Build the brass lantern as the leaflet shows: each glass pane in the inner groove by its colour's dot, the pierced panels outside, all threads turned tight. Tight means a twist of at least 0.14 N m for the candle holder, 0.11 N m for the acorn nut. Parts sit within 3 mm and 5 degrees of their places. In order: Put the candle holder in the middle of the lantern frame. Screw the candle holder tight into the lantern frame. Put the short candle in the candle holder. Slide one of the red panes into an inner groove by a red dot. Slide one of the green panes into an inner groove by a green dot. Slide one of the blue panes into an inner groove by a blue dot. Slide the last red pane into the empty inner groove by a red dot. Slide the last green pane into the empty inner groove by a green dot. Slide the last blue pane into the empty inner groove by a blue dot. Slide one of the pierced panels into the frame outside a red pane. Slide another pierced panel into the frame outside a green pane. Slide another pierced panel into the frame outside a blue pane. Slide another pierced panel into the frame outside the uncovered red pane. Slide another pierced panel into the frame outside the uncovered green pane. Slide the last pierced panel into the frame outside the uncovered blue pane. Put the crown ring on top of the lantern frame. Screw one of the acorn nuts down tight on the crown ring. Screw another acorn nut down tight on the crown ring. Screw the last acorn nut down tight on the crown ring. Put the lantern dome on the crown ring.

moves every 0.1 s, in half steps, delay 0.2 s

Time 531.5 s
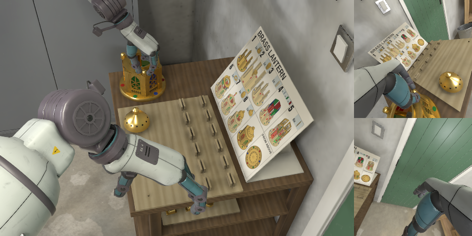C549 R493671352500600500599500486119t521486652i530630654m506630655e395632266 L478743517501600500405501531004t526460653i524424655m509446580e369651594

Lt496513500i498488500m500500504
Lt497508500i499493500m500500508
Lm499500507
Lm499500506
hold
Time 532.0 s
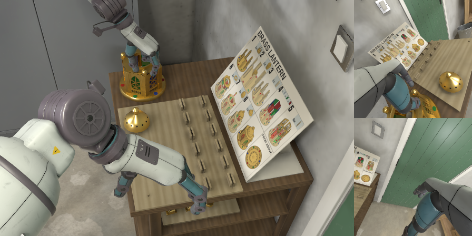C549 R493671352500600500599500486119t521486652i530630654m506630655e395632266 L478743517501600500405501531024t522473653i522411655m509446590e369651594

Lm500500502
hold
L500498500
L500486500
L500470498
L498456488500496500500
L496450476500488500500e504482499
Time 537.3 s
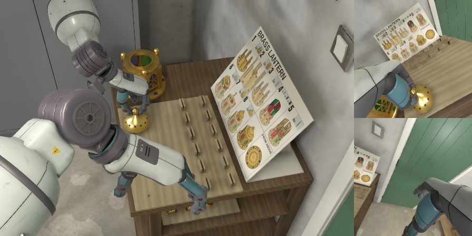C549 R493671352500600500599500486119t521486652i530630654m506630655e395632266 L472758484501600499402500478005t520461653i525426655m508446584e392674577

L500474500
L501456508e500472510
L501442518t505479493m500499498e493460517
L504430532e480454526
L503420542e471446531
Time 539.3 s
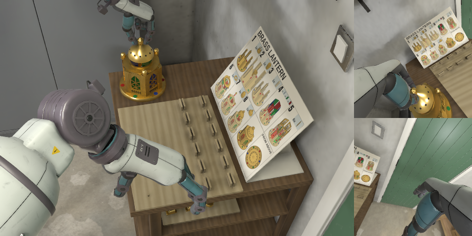C549 R493671352500600500599500486119t521486652i530630654m506630655e395632266 L475725533501600499402500479006t522461653i525425655m508444579e358649597

L500498500
hold
L500504500502500500500
L500512500506500497500
L500516500506500497500
L500514502504500497500t506479493i502520493
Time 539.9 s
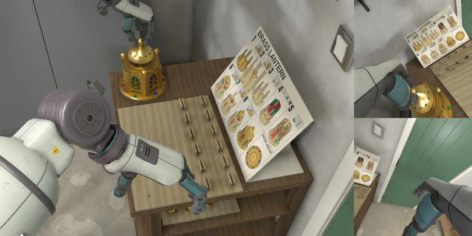C549 R493671352500600500599500486119t521486652i530630654m506630655e395632266 L475727533502600502402502479006t522461653i525425655m508444579e358649597

L500512502
L498512500502502500500
L498510500
L500508500
L500506500
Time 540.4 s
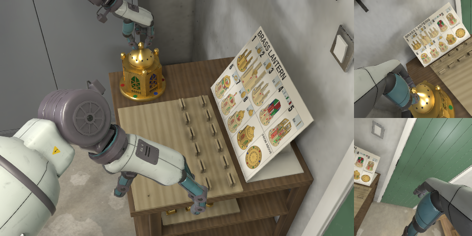C549 R493671352500600500599500486119t521486652i530630654m506630655e395632266 L475730534503600504402503479006t524461653i524425655m508444579e358651597

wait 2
Lt502479493
hold
L502502500t501489497i501511497
Lt501500500i500501500
Li500499500
Lt501500500
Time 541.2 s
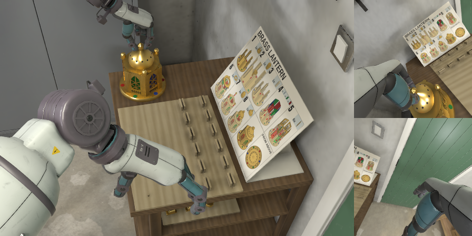C549 R493671352500600500599500486119t521486652i530630654m506630655e395632266 L475730534503600504402503479008t524463653i524424655m509444579e358652597

Lt501500500i500499500
Lt500501500i500499500
Lt500504500i500495500m500500501
Lt498508499i499491499m500499504
Lt498511499i498489499m500501508
Lt498511500i498489500m500500507
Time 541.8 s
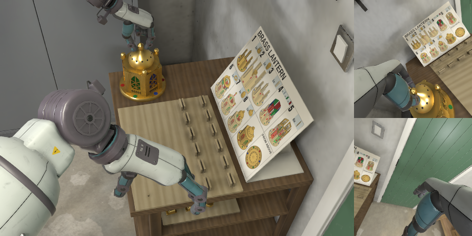C549 R493671352500600500599500486119t521486652i530630654m506630655e395632266 L475731534503600504402503479019t523469653i524416655m509444582e358652597

Lt498510500i498490500m500500507
Lt499510500i499490500m500500503
Lt499510500i499490500m500500503
Lt500511500i500489500m500501504
Lt500511500i500489500
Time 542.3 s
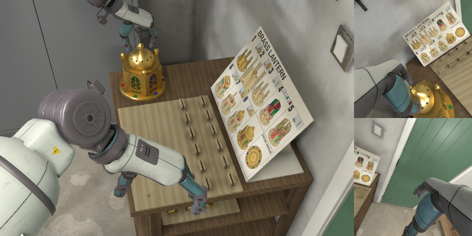C549 R493671352500600500599500486119t521486652i530630654m506630655e395632266 L475731534503600504402503479044t521486653i521399655m509445590e358652597

Lt500511500i500489500
Lt500511500i500490500
Lt500511500i500490500
Lt500511500
Lt500510499i500490499
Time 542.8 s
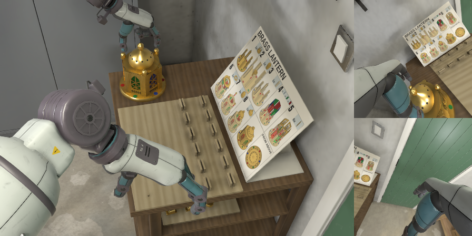C549 R493671352500600500599500486119t521486652i530630654m506630655e395632266 L475731534503600504402503479071t521504653i521381655m509445593e358652597

Lt500507499i500490498
Li501493498
hold
Lt500501500
Li500496499
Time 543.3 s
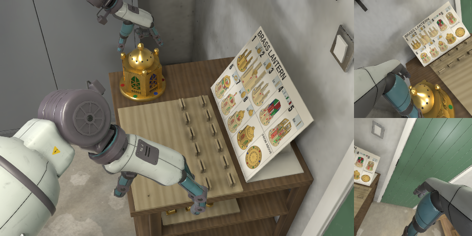C549 R493671352500600500599500486119t521486652i530630654m506630655e395632266 L475731534503600504402503479083t521513652i522374654m509445593e358652597

hold
hold
hold
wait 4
L500490500e502488500
L500472500
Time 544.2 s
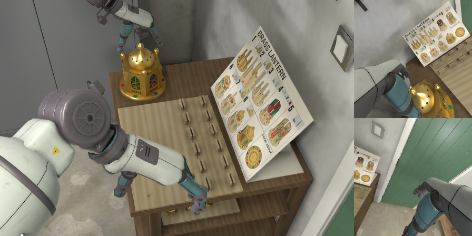C549 R493671352500600500599500486119t521486652i530630654m506630655e395632266 L475731534503600504402503479084t521513652i522372653m509445593e358652597

L500450498
L497436496
L500426486
L498434466e518472497
L498450441e537478491
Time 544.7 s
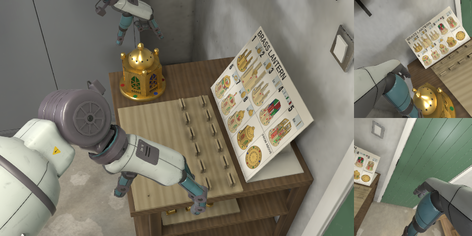C549 R493671352500600500599500486119t521486652i530630654m506630655e395632266 L475718533503600504402504479084t521513652i522372653m509445593e357646597

L498468419e554488484
L496480407e565496478
L497482401e574496473
L494486408e574498471
L494488422e564498472
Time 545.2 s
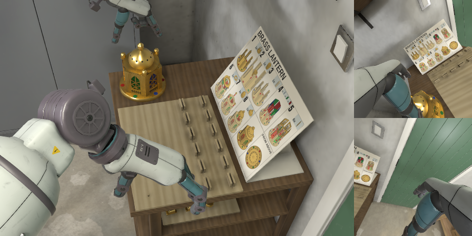C549 R493671352500600500599500486119t521486652i530630654m506630655e395632266 L474707511503600503402504479084t521513652i522372653m509445593e372643593

L496490440e548498475
L497492462e533498482
L498498478e519498491
hold
hold
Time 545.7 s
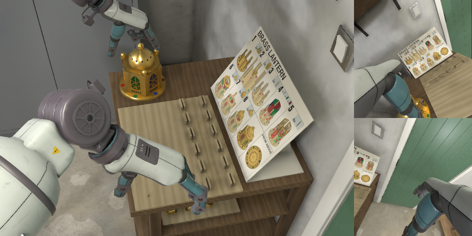C549 R493671352500600500599500486119t521486652i530630654m506630655e395632266 L473705497503600504402503479084t521513652i522372653m509445593e384643587

hold
hold
hold
hold
hold
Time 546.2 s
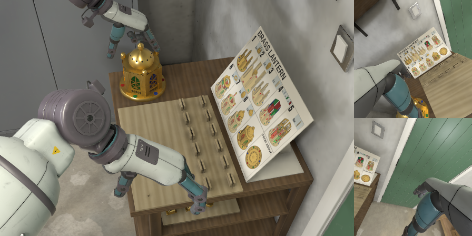C549 R493671352500600500599500486119t521486652i530630654m506630655e395632266 L473705496503600503402503479084t521513652i522372653m509445593e384642587

hold
hold
hold
hold
hold
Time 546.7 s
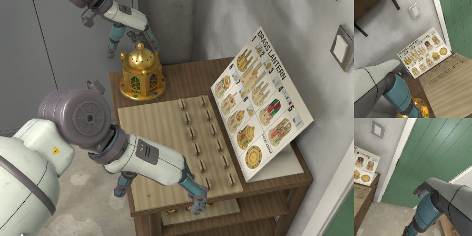C549 R493671352500600500599500486119t521486652i530630654m506630655e395632266 L473705496503600503402503479084t521513652i522372653m509445593e384642587

hold
hold
hold
hold
hold
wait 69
done
